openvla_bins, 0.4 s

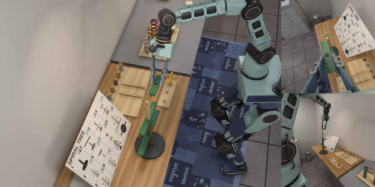R 72 -57 1541, -12 89 44, -94 -24 24, 27. Base. Camera 2435, -5 -60 -80

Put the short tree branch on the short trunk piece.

125 164 106 128 128 128 1 128 128 128
